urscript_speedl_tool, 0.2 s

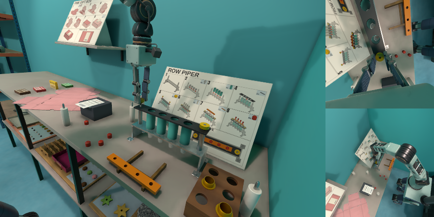R -69 181 533, 1 100 1, -56 1 -83, 28. Base. Camera 1165, 3 39 92, 100 -8 0

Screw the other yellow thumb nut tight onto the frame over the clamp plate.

speedl(in_tool([-0.002, 0.001, 0.021, 0.00, 0.00, 0.00]), a=5)
rq_move(223)
set_base([0.000, 0.000, 0.00])
